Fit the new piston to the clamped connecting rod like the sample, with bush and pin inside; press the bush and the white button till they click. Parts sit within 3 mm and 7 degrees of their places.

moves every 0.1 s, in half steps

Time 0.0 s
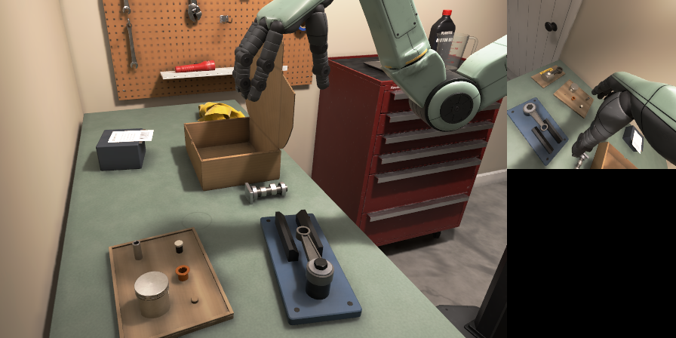C528 R513541399500600500412500453115t519487648i527625649m505626650r484626645e588552419

hold
Rm500498500
Ri497500500m500477498r500488501
Ri495500500m501448482r500451492
Ri493500499m502435455r502430465
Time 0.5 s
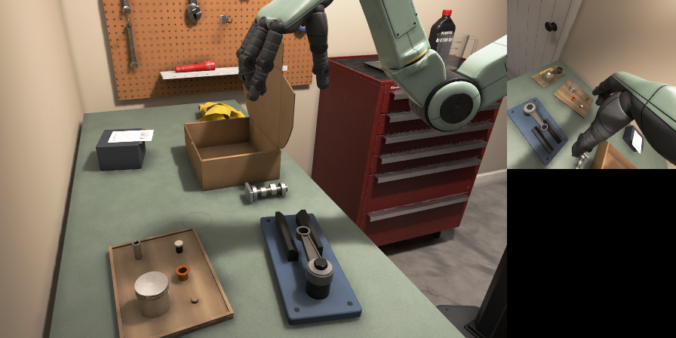C528 R513541399500600500412500453099t519487648i524624649m506587641r483594644e588552419

Rm502452449r503439437
Rm502478463r504470444
Rm501495485
Rm501498492r500500491
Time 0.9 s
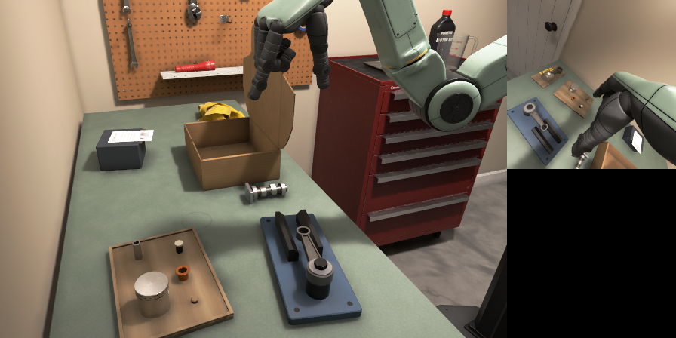C528 R513541399500600500412500453080t520487647i520621650m508553595r487548582e588552419

Ri499500500m500500494r500500497
R502500496499502506500t500503501i500497500
R503500490496504515500t500507501i500494500
R510518480495508524500t500510501i500491500
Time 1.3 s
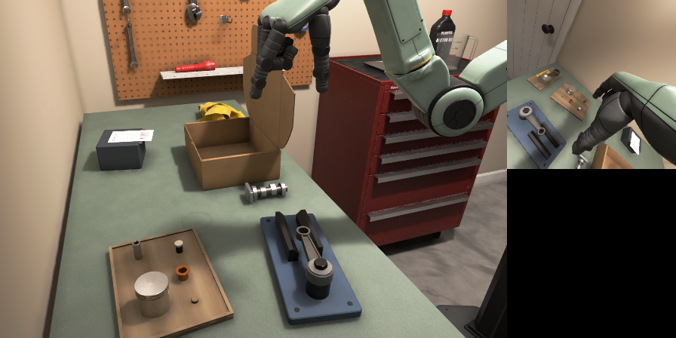C528 R513541398494600499411494454076t520490648i520617650m508553590r487548580e590555418

R518542470494512529500t500511501i500491500
R523560461494512532500t500510500i500490500
R529574452493512528500t500511500i500489498
R532584445491512519500t500510500i500489492
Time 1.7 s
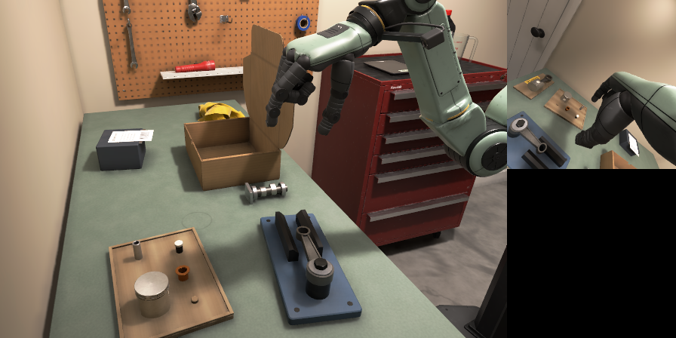C528 R517555388471596495411471465053t520505649i520602649m508553590r487548580e609574414

R530584446491510511500t500509497i501489486
R526576451492510506500t500509491i502491483
R520558463492508503500t501510485i502491488
R513542473493504500500t502510483i501497494
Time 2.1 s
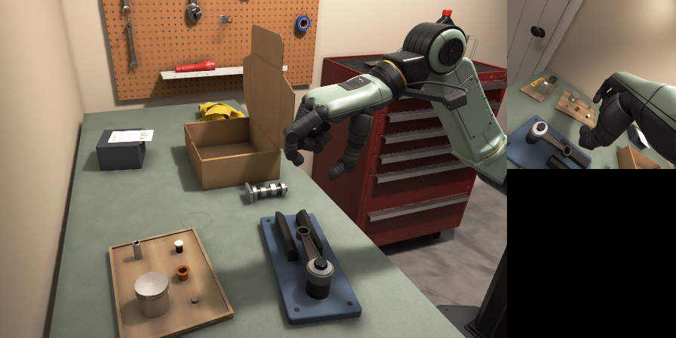C528 R522570378467594491410465473033t521518638i522588631m508553590r487548580e627585411

R508524487t502509488i501496499
Rt501505494i500498500
R500500500t500503498
hold
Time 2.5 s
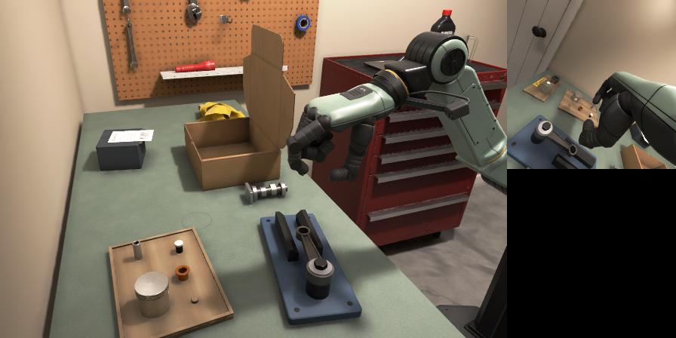C528 R523572377467594490410465473025t522525629i522586631m508553590r487548580e630586411

Rt500501500 B501500499
Rt500502500 B507500493
Rt500501500 B520500481
B533499468
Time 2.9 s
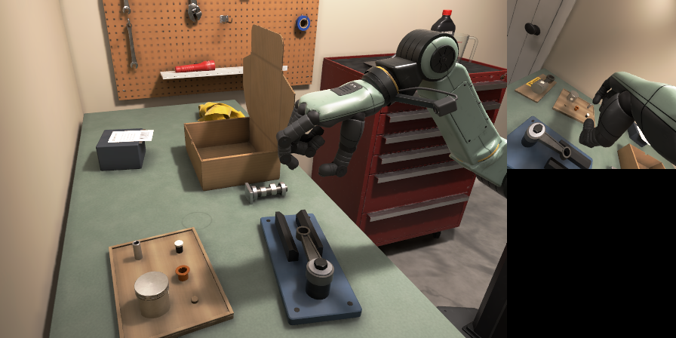C528 R517571381466594491409465477023t522527629i522586631m508553590r487548580e626586411

R490506500 B543498458
B549498454
B550498455
B546498457
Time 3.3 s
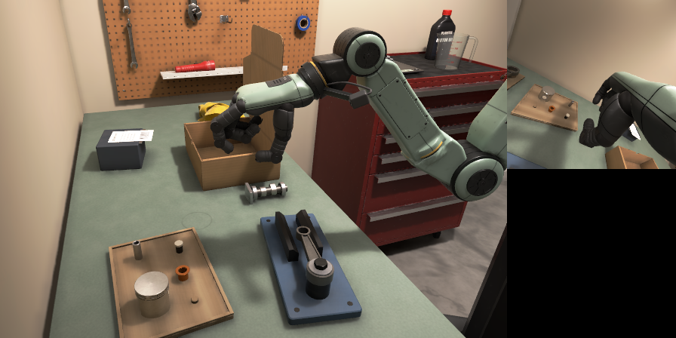C528 R494572395466594495407465488023t522527629i522586631m508553590r487548580e605586411

B537499464
B526499475
R504496499 B513500487
R506496498
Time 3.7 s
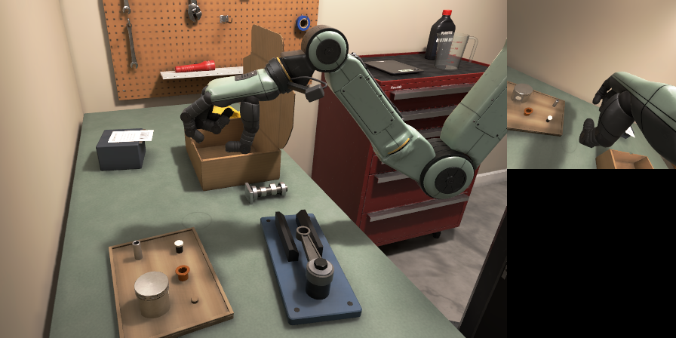C528 R480572406466594498406466496023t522527629i522586631m508553590r487548580e592586413

R508496497
hold
hold
hold
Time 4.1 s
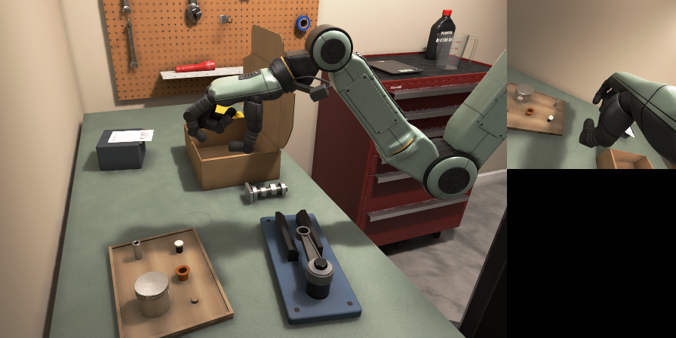C528 R481572405465594498406465496024t522527629i522586631m508553590r487548580e593586412

hold
hold
hold
hold
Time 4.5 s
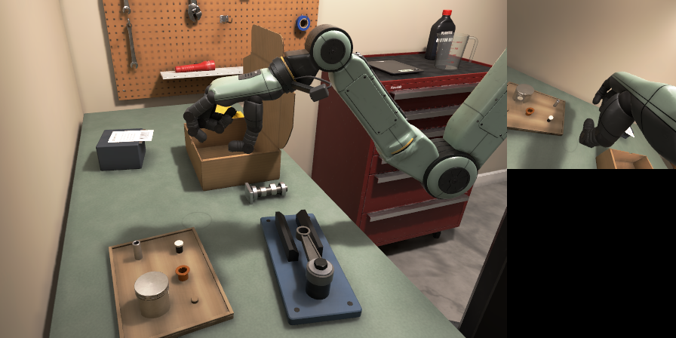C528 R481571405465594498406465496024t522527629i522586631m508553590r487548580e593586412

R493518480500498500500
R488536459
R484552440500496500500
R479562427498494501500
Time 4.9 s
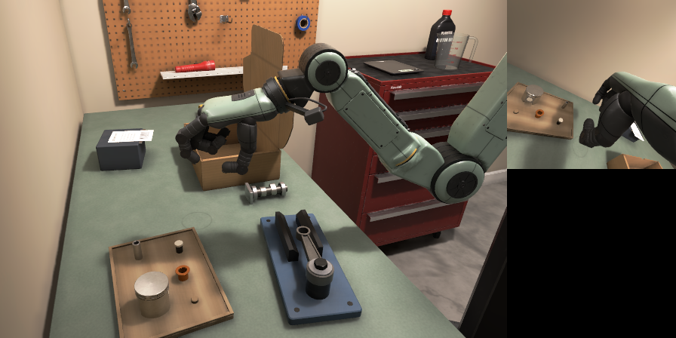C528 R478580395466594497406466493024t522527629i522586631m508553590r487548580e595587410

R475572419498494501500
R477576418498494501500
R479572421500494500500
R482564431500494500500
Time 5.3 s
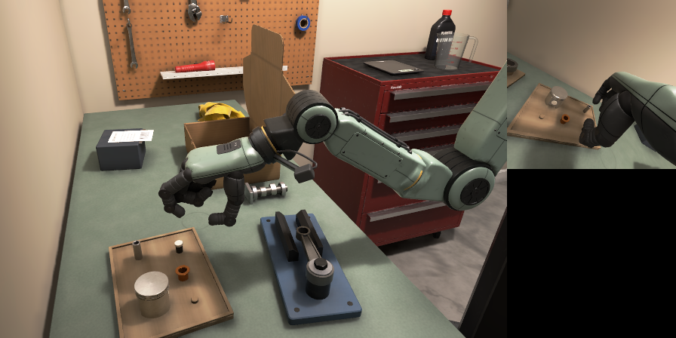C528 R474594380466594496407466490024t522527629i522586631m508553590r487548580e597587405

R486554451500496500500
R493544473501498502500
R497524490
R500508497
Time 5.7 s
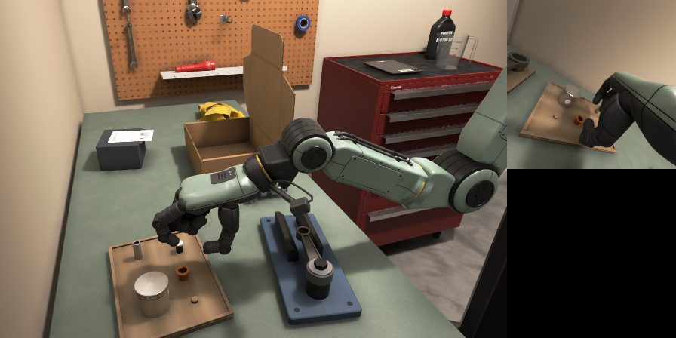C528 R472604372466594496407466488024t522527629i522586631m508553590r487548580e598587403

hold
hold
hold
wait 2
R497502500500500493500
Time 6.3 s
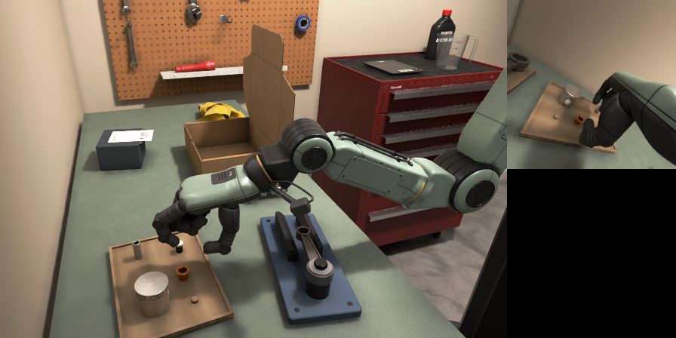C528 R472604372466594496407466488024t522527629i522586631m508553590r487548580e598587403

R492506499502500486500
R484510499503500480500
R484516499503500473500
R483516500503500470500
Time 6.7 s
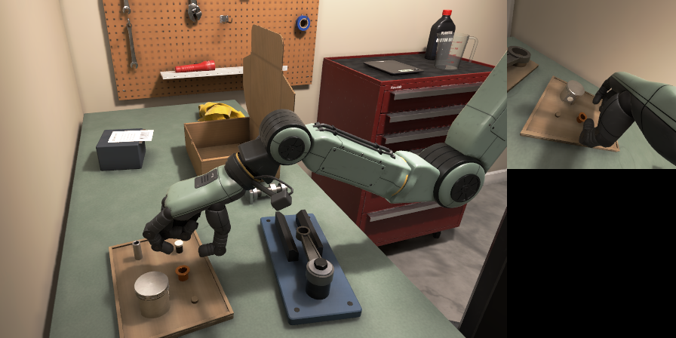C528 R469607372483599497402483487024t522527629i522586631m508553590r487548580e589583401

R483516500503500470500
R486522501504500475500
R490526500501500482500
R494528499500500490500
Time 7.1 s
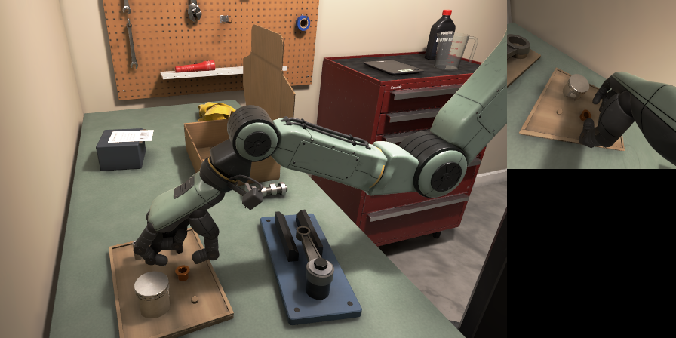C528 R467613372500600499401500487024t522527629i522586631m508553590r487548580e579577400

R498528501t500502500i500498500
R500524500t500505500i500495500
R502520499501500502500
R500510500i501495500
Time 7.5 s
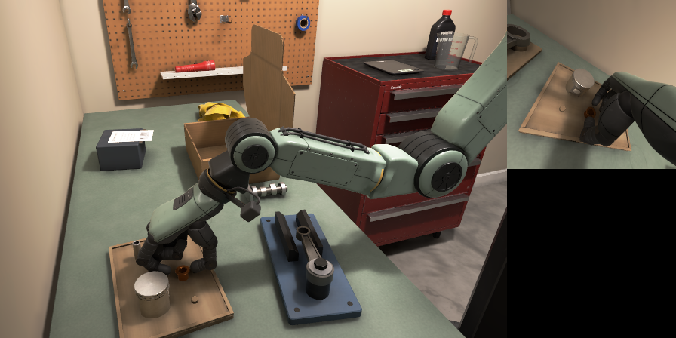C528 R467617372500600500401500487018t522530629i523582631m508553590r487548580e579577400

Rt500502500i501495500
Ri501495500
Rt500502500i500495500
Rt500503500i500495500
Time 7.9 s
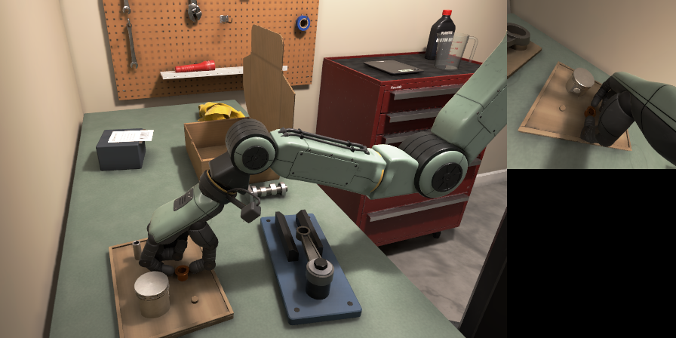C528 R467618372500600500401500487012t522533629i524576631m508553590r487548580e579577400

Rt500504500i500495500
Rt500499499i500499499
Rt500501498i500498498m500500499r500500499
Rt501502498i501497498m500500496r500500496
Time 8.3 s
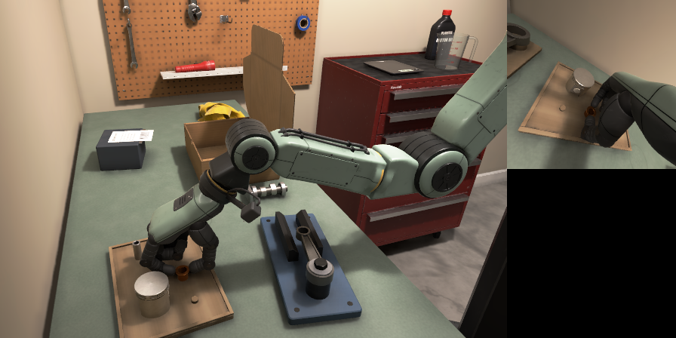C528 R467618372500600500401500487011t522533628i524574630m508553589r487548579e579577400

hold
Rt500503500i500497499m500500496r500500496
Ri500496499m500500496r500500497
R500498500m500500496r500500497
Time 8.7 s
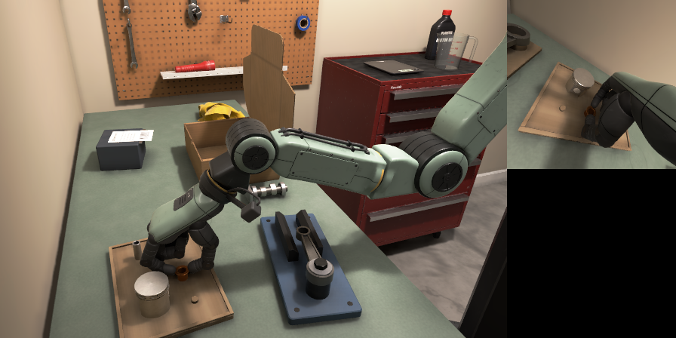C528 R467617372500600500401500487009t522535628i524574630m508553584r487548575e579577400

R502484499t500502499m500500496r500500497
R506468501500500503500
R523462508496500515500t500503499i500496499m500500497r500501498
R545464514493500525500
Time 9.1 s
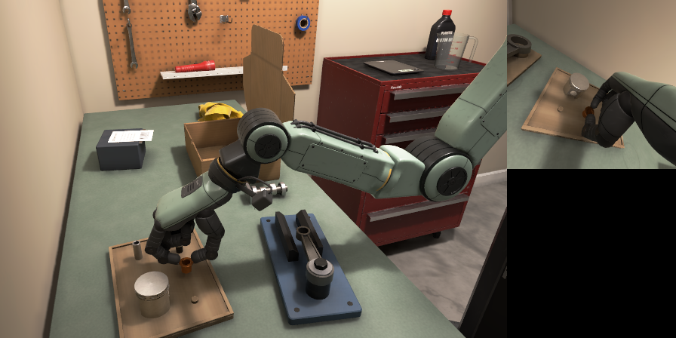C528 R470611373493600498401492487007t522536628i524572630m508553580r487549571e582579400

R563462518493500528500m500501498r500501498
R573456521494500526500r500501498
R581454523497500522500r499502499
R589454524498500514500i501496498
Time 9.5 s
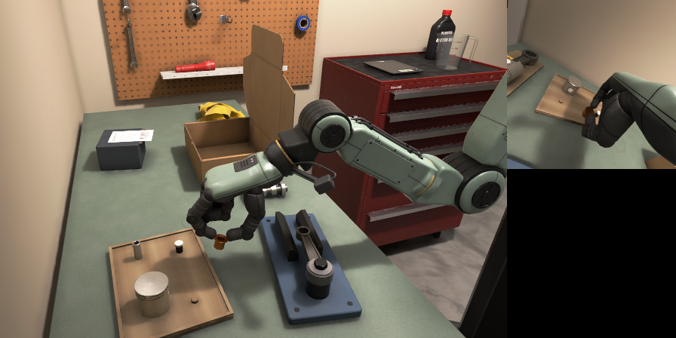C528 R486601378474596494404473488007t522536629i524572631m508554578r486551569e603589405

R596452526
R603460529501500492500
R603474529505500479500
R596492526508500470500
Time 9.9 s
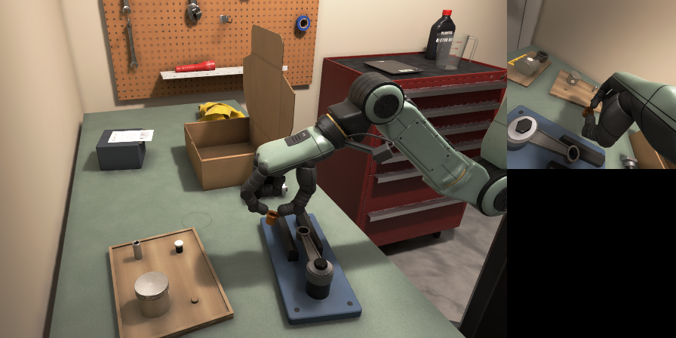C528 R509593384481598496403481487007t522536629i524572631m508554578r486551570e616593409

R583508521507500465500
R559522516506500471500
R537528510505500479500
R518520504503500488500
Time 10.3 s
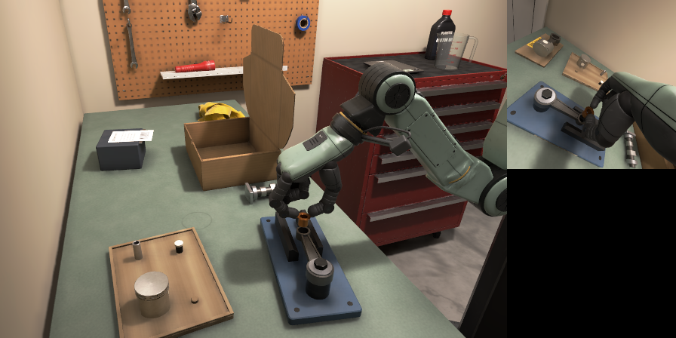C528 R521598387499600500401499487007t522536629i524572631m508554578r486551570e618593409

R506506501501500494500
hold
hold
hold
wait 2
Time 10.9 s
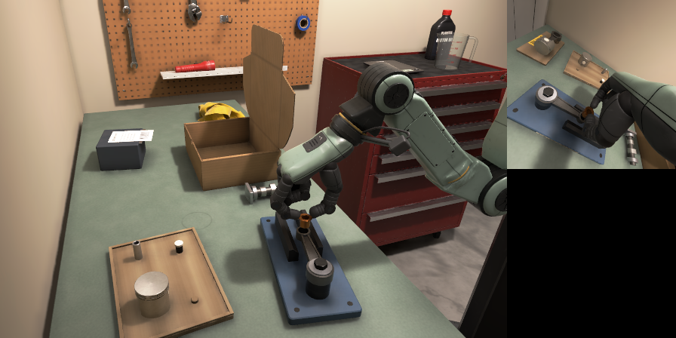C528 R521598387500600500401500487007t522536629i524572631m508554578r486551570e617593409

R498502501
R500506503
R500510503
R500510503
